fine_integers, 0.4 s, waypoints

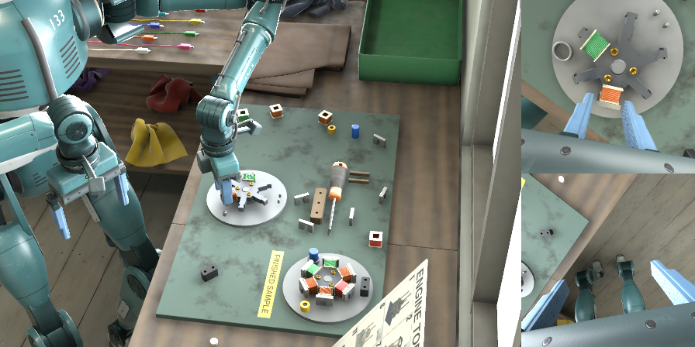R 408 -84 256, 0 0 -100, 0 -100 0, 110. L 343 239 54, -1 0 -100, 94 -35 -1, 38. Base. Camera 1441 -524 1301, -58 46 -67, 65 76 -5
40820,-8396,25626,31415,-3,0,11000,34252,23875,5392,-25804,-17813,46,3828,0,0,0

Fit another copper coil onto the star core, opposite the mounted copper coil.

40812,-8403,25629,31416,-1,3,11000,33232,31643,8208,-23177,-18834,-2588,3128,-2,-7,0
